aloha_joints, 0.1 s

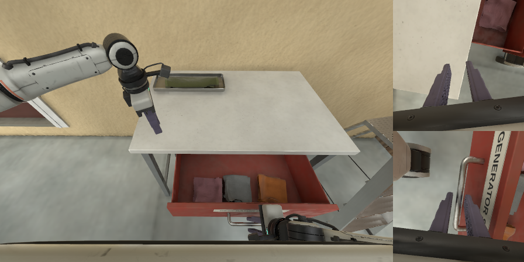R joints 20 62 -85 135 14 -68 -5, 214 -198 695, 21 10 -97, 98 -2 21, 23. L joints 83 36 -84 94 88 -88 -13, 489 142 917, 0 -10 -99, -94 -34 4, 31. Torso joints 366. Base. Head 0 52. Camera 145 0 1328, 62 0 -79, 0 -100 0
[1.453, 0.637, -1.461, 1.642, 1.535, -1.530, -0.227, 0.24, 0.343, 1.086, -1.479, 2.364, 0.236, -1.188, -0.091, 0.18, 0.366, 0.000, 0.000, 0.000, 0.002, 0.907]

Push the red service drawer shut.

[1.453, 0.637, -1.461, 1.643, 1.535, -1.530, -0.226, 0.24, 0.343, 1.086, -1.479, 2.364, 0.235, -1.187, -0.091, 0.07, 0.366, 0.000, 0.000, 0.000, 0.002, 0.908]
